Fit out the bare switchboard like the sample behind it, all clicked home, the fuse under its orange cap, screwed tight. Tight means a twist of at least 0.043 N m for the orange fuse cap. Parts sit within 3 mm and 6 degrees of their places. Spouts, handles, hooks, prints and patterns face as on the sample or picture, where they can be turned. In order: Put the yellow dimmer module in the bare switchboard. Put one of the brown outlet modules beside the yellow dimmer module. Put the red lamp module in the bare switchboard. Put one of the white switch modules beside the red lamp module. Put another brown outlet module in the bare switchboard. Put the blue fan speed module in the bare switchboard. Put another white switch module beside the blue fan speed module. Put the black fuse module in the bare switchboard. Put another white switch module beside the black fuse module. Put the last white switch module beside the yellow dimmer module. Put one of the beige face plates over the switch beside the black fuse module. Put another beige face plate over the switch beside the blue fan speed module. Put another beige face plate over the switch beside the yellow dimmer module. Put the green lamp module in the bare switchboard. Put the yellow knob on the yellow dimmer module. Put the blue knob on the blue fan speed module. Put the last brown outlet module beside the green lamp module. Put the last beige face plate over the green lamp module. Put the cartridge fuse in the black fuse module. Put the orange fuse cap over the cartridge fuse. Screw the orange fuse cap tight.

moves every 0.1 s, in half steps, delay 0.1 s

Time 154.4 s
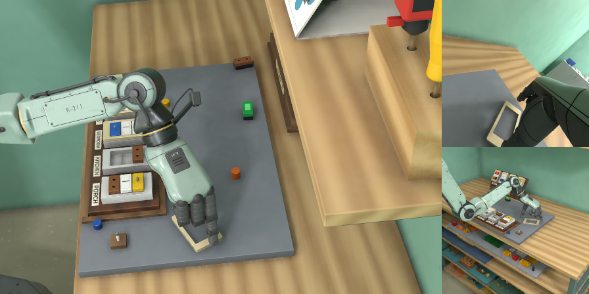C543 R477756478500600500552500414078t519490648i520621650m508552589r487548580e373713507

R500522500t500503500i500499500
R500514500t500507500i500496500
R500508500t500510500i500493500
Rt500511500i500493499
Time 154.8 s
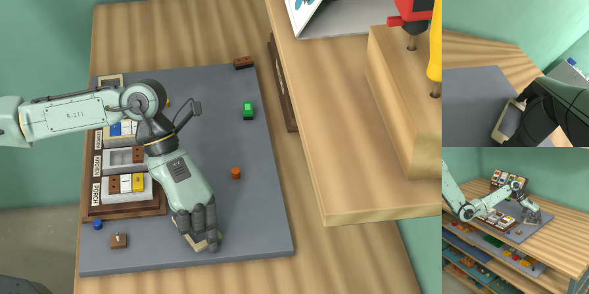C543 R477761478500600500552500414073t520493649i520617651m508552589r487548580e372713507

Rt500506500
Rt500503501i500501500
Rt500507501i500498501m500500499r500500499
Rt500511501i500494502m500500496r500500497
